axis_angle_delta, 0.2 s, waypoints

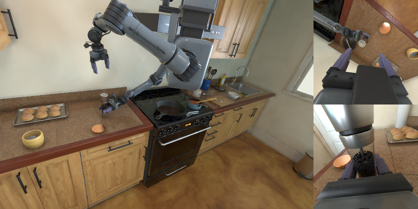R 556 -138 1000, 67 73 -15, 74 -68 0, 53. L 515 -46 1372, -5 -22 -97, 57 80 -21, 84. Base. Camera 194 903 1669, -7 -88 -47, -99 0 13

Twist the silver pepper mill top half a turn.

right position: -0.4 -0.1 1.9; rotation: -0.91 -0.42 0.00 2.5; gripper: 4.3
left position: -0.4 -0.5 -1.5; rotation: -0.13 0.19 0.97 8.7
